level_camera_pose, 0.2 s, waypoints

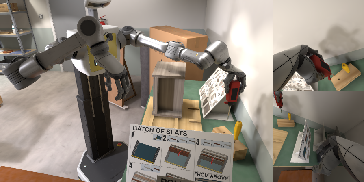R -87 324 642, -12 98 13, 77 18 -61, 43, tips 14 21 134, 25 80 135, 7 81 136, -11 81 131. L 462 447 853, 1 100 1, -99 1 -13, 34, tips 14 -24 134, 35 -72 135, 10 -77 136, -11 -68 131. Base. Camera 1509, -1 45 89, 100 3 0
R478581411488598513577518439043t500500500i500500500m500500500r500500500 L616612463501600501401501487034t500500500i500500500m500500500r500500500 B500500500

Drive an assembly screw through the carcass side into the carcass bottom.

Rt500499500r500501500 L615607468500600500400500497020t510448474i487530487m497520492r500502499
